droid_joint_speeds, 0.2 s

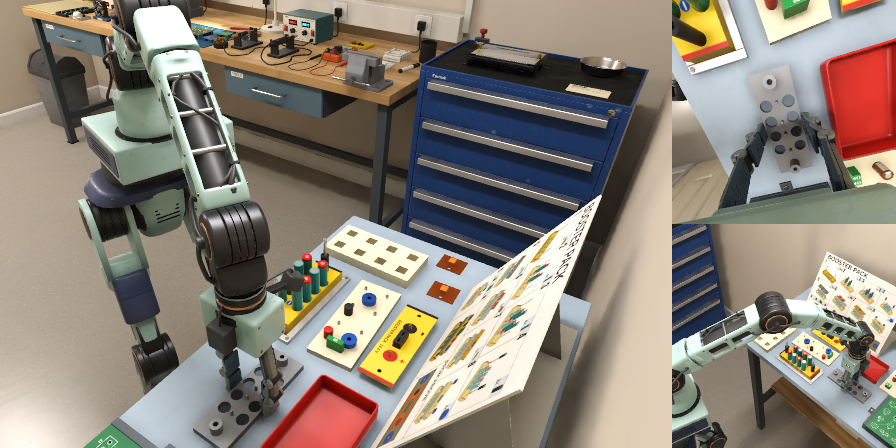R joints 14 59 2 67 -2 54 62, 644 -136 871, 0 0 -100, 96 28 0, 59. Torso joints 403. Base. Camera 1076 -355 1488, -63 54 -56, 64 77 3

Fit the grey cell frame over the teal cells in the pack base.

[0.00, -0.19, 0.00, 0.07, 0.01, 0.11, -0.01, 0.64, 0.000, 0.000, 0.000, 0.00]
